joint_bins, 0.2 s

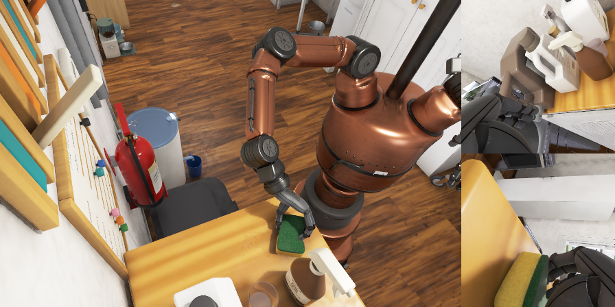R joints 45 55 51 79 -8 40 -125, 618 -197 19, 61 16 -78, -13 99 9, 47, tips 12 9 105, 18 68 106, 3 68 105, -11 62 102. L joints -38 22 -7 78 -36 61 38, 512 20 301, 0 0 -100, -100 0 0, 81, tips 13 10 103, 18 -89 104, 3 -89 105, -11 -90 102. Torso joints 443. Camera 965 -250 739, -56 -20 -80, -38 93 4

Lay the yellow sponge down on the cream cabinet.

126 136 128 101 127 149 122 99 128 128 128 128 128 128 128 128 128 128 128 128 128 128 128 128 128 128 128 255 128 128 128 128 128 128 128 128 128 128 128 128 128
